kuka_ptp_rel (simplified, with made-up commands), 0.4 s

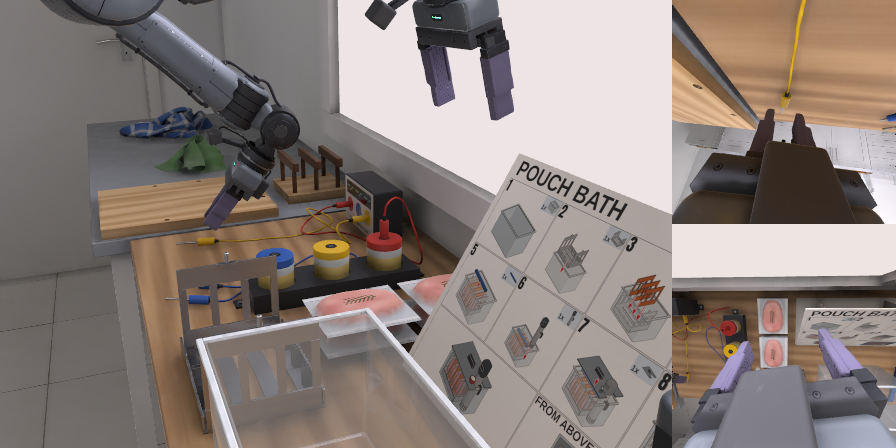R joints -32 4 -4 133 1 -86 4, 305 -235 1128, 28 0 -96, 0 -100 0, 94. L joints -12 8 -13 68 -6 -92 -3, 147 277 853, -57 23 -79, -37 -93 0, 28. Torso joints 748. Base. Camera -232 -859 1274, 46 82 -35, 87 -50 -2

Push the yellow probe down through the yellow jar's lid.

L: PTP_REL {A1 1.28, A2 -0.12, A3 -0.48, A4 -4.06, A5 0.18, A6 2.82, A7 0.02}
